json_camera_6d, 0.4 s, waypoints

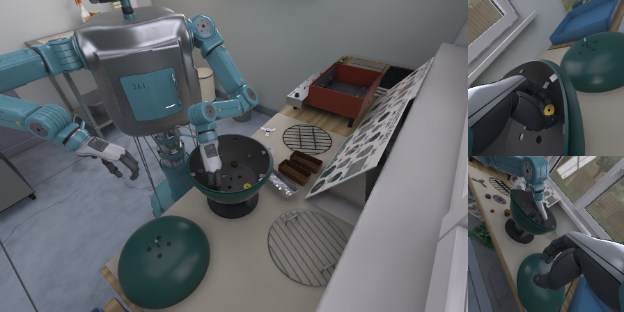R -314 52 683, 15 73 66, 97 3 -25, 33, tips 15 23 124, 23 71 125, 7 71 125. L -74 84 775, -2 74 67, -39 -62 68, 22, tips 15 -29 124, 24 -66 125, 6 -67 125. Base. Camera 1492, -5 -73 -68
{"right": {"position": [-0.314, 0.052, 0.683], "rotation": [0.198, -0.678, 0.708, 0.969, 0.026, -0.246], "gripper": 0.033, "thumb": [0.015, 0.023, 0.124], "index": [0.023, 0.071, 0.125], "middle": [0.007, 0.071, 0.125]}, "left": {"position": [-0.074, 0.084, 0.775], "rotation": [-0.919, 0.253, -0.302, -0.394, -0.621, 0.678], "gripper": 0.022, "thumb": [0.015, -0.029, 0.124], "index": [0.024, -0.066, 0.125], "middle": [0.006, -0.067, 0.125]}, "base": [0.000, 0.000, 0.000]}

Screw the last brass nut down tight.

{"right": {"position": [-0.314, 0.052, 0.683], "rotation": [0.198, -0.678, 0.708, 0.969, 0.026, -0.246], "gripper": 0.033, "thumb": [0.015, 0.023, 0.124], "index": [0.023, 0.071, 0.125], "middle": [0.007, 0.071, 0.125]}, "left": {"position": [-0.073, 0.086, 0.775], "rotation": [-0.838, 0.357, -0.411, -0.545, -0.568, 0.617], "gripper": 0.004, "thumb": [0.016, -0.042, 0.120], "index": [0.023, -0.060, 0.123], "middle": [0.006, -0.061, 0.123]}, "base": [0.000, 0.000, 0.000]}
